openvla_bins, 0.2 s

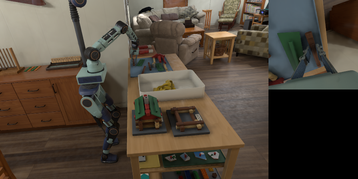R -4 -328 2079, -6 71 70, -100 -4 -4, 23. Base. Camera 764, -9 -87 -49

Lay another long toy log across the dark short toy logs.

133 123 105 124 141 138 0 128 128 128
